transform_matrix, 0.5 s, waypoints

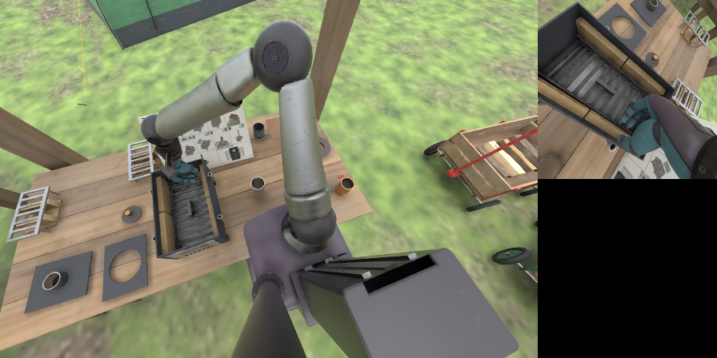R 373 299 207, 1 -48 -88, -1 87 -48, 20, tips 15 29 124, 24 65 126, 6 65 126, -10 40 66, -22 39 60. Base. Camera 1 135 800, 41 -14 -90, -32 -95 0
matrix: -1.000 -0.008 0.008 0.373 -0.011 0.875 -0.484 0.299 -0.004 -0.484 -0.875 0.207; gripper: 0.020; thumb: 0.015 0.029 0.124; index: 0.024 0.065 0.126; middle: 0.006 0.065 0.126; ring: -0.010 0.040 0.066; little: -0.022 0.039 0.060
base: 0.000 0.000 0.000

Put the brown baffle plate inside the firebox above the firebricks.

matrix: -0.944 0.298 -0.143 0.404 0.331 0.849 -0.412 0.247 -0.002 -0.436 -0.900 0.232; gripper: 0.025; thumb: 0.015 0.026 0.124; index: 0.024 0.067 0.125; middle: 0.006 0.067 0.125; ring: -0.010 0.040 0.065
base: 0.001 -0.001 0.000
